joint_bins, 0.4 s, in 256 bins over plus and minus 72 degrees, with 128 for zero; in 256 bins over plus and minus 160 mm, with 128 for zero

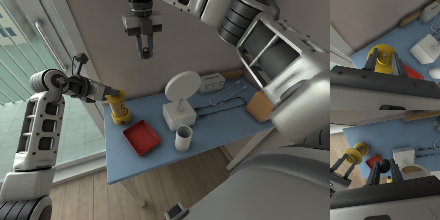R joints 96 31 -78 64 -92 105 -141, 557 -222 293, 0 0 -100, -11 -99 0, 24. L joints 42 -5 -25 81 -142 76 -26, 568 -71 178, 39 -65 -65, -86 -51 0, 34. Torso joints 404. Base. Head -30 47. Camera 108 -40 516, 58 -34 -74, -50 -86 0

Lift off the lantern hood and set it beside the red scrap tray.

128 128 128 128 128 128 128 0 137 126 131 132 128 139 134 56 128 128 128 128 128 128
